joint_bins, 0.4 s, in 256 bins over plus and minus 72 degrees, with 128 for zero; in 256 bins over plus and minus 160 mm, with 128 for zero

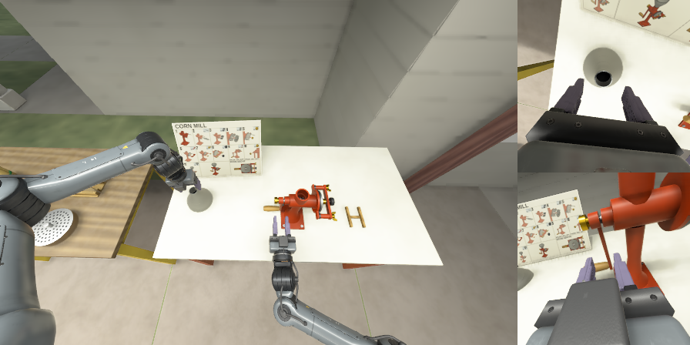R joints 14 23 -85 96 68 -16 21, 450 -27 129, 98 19 -10, 19 -98 -1, 36. L joints 80 59 -96 94 -73 -11 -36, 494 382 161, 9 3 -100, 34 -94 0, 70. Torso joints 552. Base. Camera 227 15 831, 52 12 -85, 22 -98 0

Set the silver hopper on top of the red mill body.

128 128 128 128 128 128 128 98 124 126 127 125 133 126 125 189 128 128 128 128
